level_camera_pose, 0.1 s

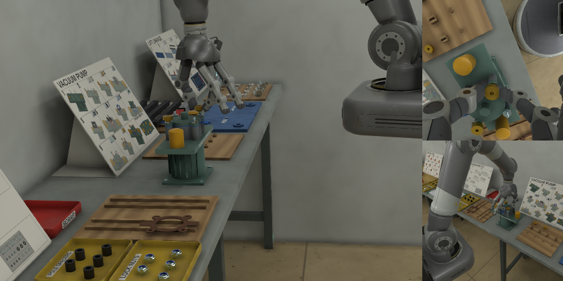R -49 348 1595, 0 100 0, 77 0 -64, 21, tips 0 -25 175, 30 109 169, 0 20 177, -30 108 169. Base. Camera 541, -2 27 96, 100 6 0
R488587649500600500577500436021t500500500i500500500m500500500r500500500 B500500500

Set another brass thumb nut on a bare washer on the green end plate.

R488588649500600500563500422007t500502499m500496499r500501500
